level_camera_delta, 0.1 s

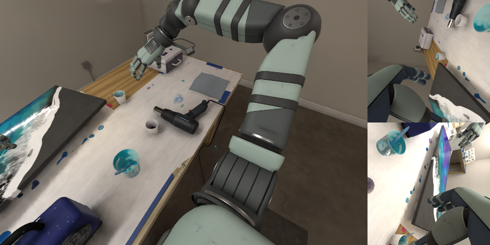R -118 314 487, -26 91 32, -72 4 -69, 81, tips 13 -10 103, 18 86 105, 3 89 105, -11 90 102. L -394 305 131, -37 88 28, -40 12 -91, 81, tips 13 9 104, 20 -87 105, 5 -87 105, -8 -34 56. Base. Head -53 50. Camera 1446, 2 78 63, 100 -3 0

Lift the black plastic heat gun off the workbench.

R501501501500500501500t500500500i500503499m501500500r500500500 L501499501500500500500t500500500i500500500m500500500r500500499 B498499493
